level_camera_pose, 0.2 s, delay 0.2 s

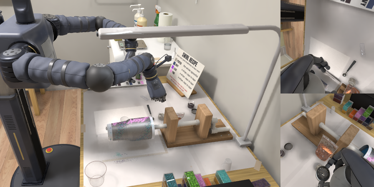R 120 659 958, 11 84 52, 43 44 -79, 23, tips 15 19 125, 14 68 126, 7 45 64, -10 43 58, -22 41 52. L 9 628 1097, 62 58 -53, 75 -64 17, 56, tips 16 -11 124, 24 -82 126, 6 -83 126, -10 -40 66, -22 -39 60. Base. Camera 811, 2 56 83, 100 -3 0
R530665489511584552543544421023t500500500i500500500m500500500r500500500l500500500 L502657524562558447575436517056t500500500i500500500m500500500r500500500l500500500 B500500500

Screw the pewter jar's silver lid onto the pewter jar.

R531656495495569572559560447007t500511498i501489497 L517648510559531425559420513057i500501500
